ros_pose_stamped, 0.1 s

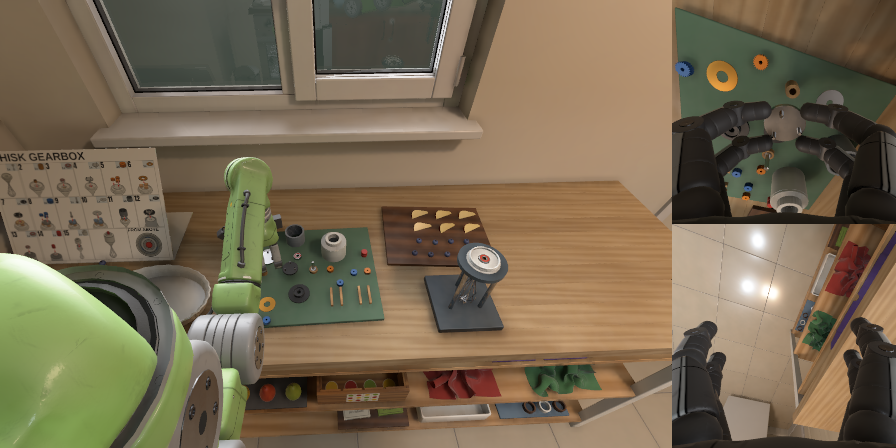R 473 -425 185, 0 0 -100, 64 77 0, 126, tips 18 -74 147, 18 74 147, -18 74 147, -18 -74 147. L 460 419 76, 0 0 -100, 67 74 1, 24, tips 18 21 131, 18 -19 130, -18 -19 130, -18 20 131. Base. Head 28 46. Camera 104 39 709, 61 33 -72, 47 -88 0
right_pose: {position: {x: 0.4730, y: -0.4246, z: 0.1851}, orientation: {x: 0.341, y: 0.940, z: -0.001, w: 0.001}}
right_gripper: {position: 0.1261}
right_thumb: {thumb_x: 0.0184, thumb_y: -0.0738, thumb_z: 0.1467}
right_index: {index_x: 0.0184, index_y: 0.0737, index_z: 0.1467}
right_middle: {middle_x: -0.0184, middle_y: 0.0737, middle_z: 0.1467}
right_ring: {ring_x: -0.0184, ring_y: -0.0737, ring_z: 0.1467}
left_pose: {position: {x: 0.4601, y: 0.4193, z: 0.0760}, orientation: {x: 0.358, y: 0.934, z: 0.002, w: 0.001}}
left_gripper: {position: 0.0243}
left_thumb: {thumb_x: 0.0180, thumb_y: 0.0213, thumb_z: 0.1307}
left_index: {index_x: 0.0184, index_y: -0.0190, index_z: 0.1303}
left_middle: {middle_x: -0.0184, middle_y: -0.0185, middle_z: 0.1305}
left_ring: {ring_x: -0.0184, ring_y: 0.0197, ring_z: 0.1306}
base: {forward: 0.0000, left: 0.0000, turn_left: 0.000}
head: {pan: 0.489, tilt: 0.799}

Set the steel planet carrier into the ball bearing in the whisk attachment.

right_pose: {position: {x: 0.4733, y: -0.4249, z: 0.1855}, orientation: {x: 0.341, y: 0.940, z: 0.000, w: 0.000}}
left_pose: {position: {x: 0.4758, y: 0.3733, z: 0.0953}, orientation: {x: 0.358, y: 0.934, z: 0.000, w: 0.001}}
left_gripper: {position: 0.0092}
left_thumb: {thumb_x: 0.0179, thumb_y: 0.0160, thumb_z: 0.1282}
left_index: {index_x: 0.0184, index_y: -0.0107, index_z: 0.1263}
left_middle: {middle_x: -0.0184, middle_y: -0.0102, middle_z: 0.1263}
left_ring: {ring_x: -0.0184, ring_y: 0.0103, ring_z: 0.1262}
